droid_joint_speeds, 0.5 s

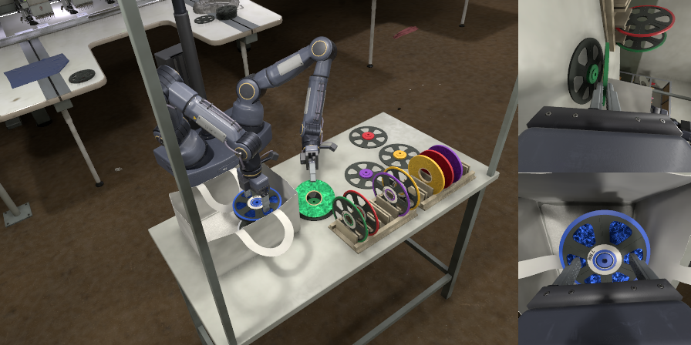R joints -11 34 -5 92 -21 58 -67, 501 -175 120, 1 0 -100, 100 -6 1, 91. L joints 29 52 19 121 -55 -38 71, 510 88 41, 65 -66 -36, 25 -26 93, 6. Torso joints 521. Base. Camera 1311 -748 1051, -62 46 -63, 66 74 -11

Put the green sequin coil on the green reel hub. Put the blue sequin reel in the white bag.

[0.10, 0.31, -0.05, 0.11, -0.08, -0.44, 0.06, 0.22, 0.00, 0.00, 0.00, 0.00, 0.00, 0.00, 0.00, 0.30, 0.000, 0.000, 0.000, 0.000]
